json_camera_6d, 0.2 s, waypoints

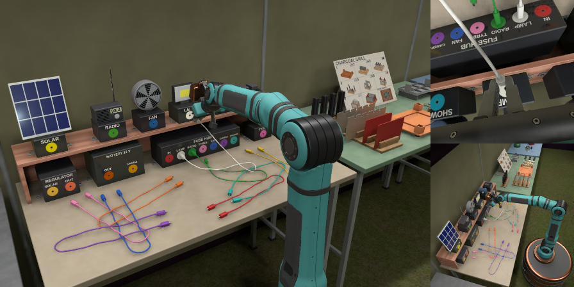R -71 -102 1584, -38 33 86, -85 24 -47, 12. Base. Camera 819, -1 -89 -45
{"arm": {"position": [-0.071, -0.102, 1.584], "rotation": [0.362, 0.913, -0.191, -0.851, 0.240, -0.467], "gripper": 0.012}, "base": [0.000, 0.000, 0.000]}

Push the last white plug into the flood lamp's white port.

{"arm": {"position": [-0.083, -0.112, 1.601], "rotation": [0.355, 0.916, -0.188, -0.856, 0.237, -0.460], "gripper": 0.000}, "base": [0.000, 0.000, 0.000]}
